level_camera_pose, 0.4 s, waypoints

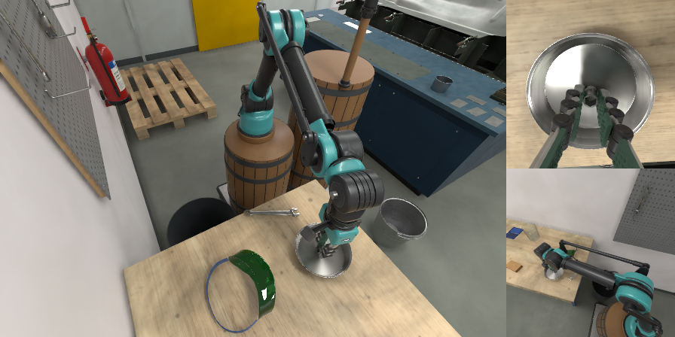R 197 616 263, 0 100 0, -20 0 98, 17. Camera 659, 1 75 66, 100 -2 0
R549654316500600500480500598017

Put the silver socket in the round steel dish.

R549654316500600500480500598034
